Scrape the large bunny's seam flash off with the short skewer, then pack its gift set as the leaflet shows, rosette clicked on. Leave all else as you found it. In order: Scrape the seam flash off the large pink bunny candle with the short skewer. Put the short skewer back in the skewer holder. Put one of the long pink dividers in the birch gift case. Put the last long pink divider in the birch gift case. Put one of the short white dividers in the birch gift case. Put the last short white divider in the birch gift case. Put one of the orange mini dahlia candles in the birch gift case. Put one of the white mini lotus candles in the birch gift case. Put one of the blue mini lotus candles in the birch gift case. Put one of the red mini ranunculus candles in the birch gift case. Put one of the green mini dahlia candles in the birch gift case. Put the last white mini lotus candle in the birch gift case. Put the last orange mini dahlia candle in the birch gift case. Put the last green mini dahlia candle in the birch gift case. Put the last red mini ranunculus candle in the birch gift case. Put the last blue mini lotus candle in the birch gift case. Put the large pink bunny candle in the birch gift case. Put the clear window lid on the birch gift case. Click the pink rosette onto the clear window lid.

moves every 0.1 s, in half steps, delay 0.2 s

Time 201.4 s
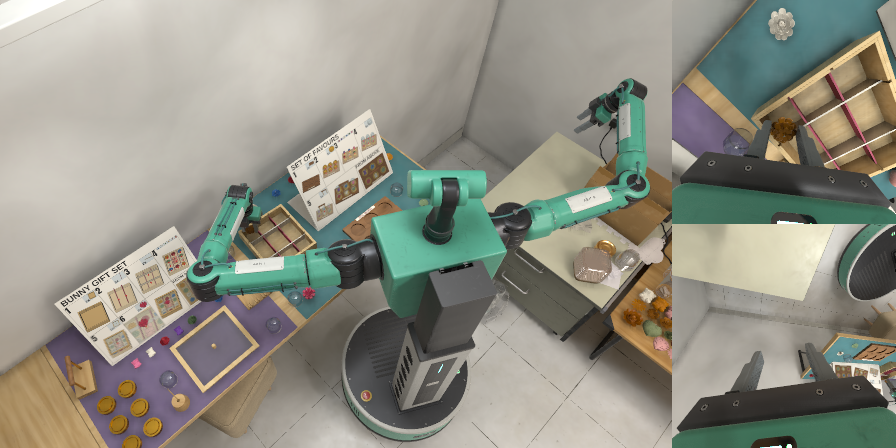C557 R720842577459589518459500409062e719810479 L412892501500600500599500488037e402816411

L500534498
L499536496e499500513
L497536496
L498528498
L500518498
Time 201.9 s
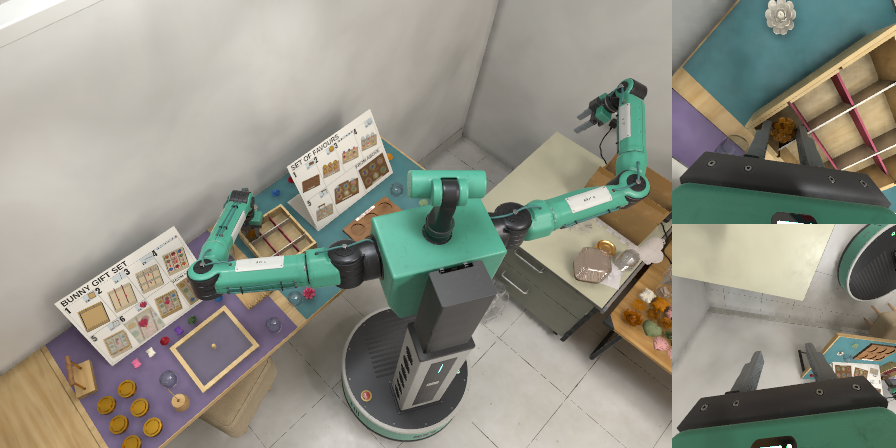C557 R720842577459589518459500409062e719810479 L412900501500600501599500488037e402816412

L500506498
hold
hold
L500498498500500500510
L498498498500500500503
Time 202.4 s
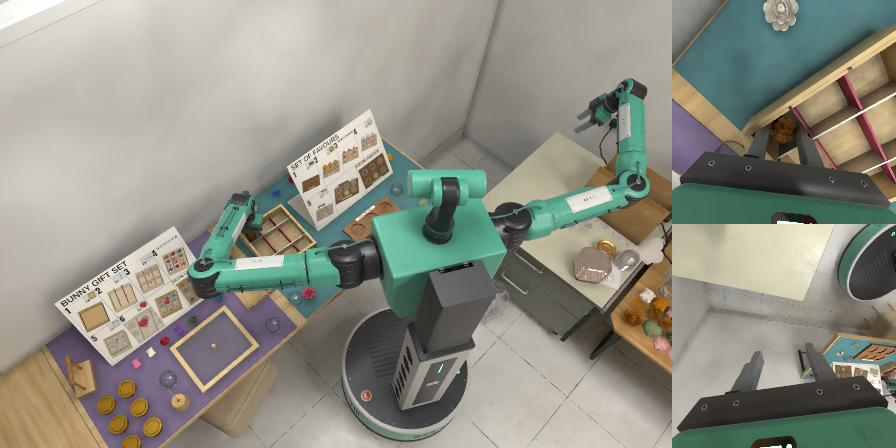C557 R720842577459589518459500409062e719810478 L412903501500600501599500488037e402817413

hold
hold
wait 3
L500490498500500500496
L500478498
L500462498
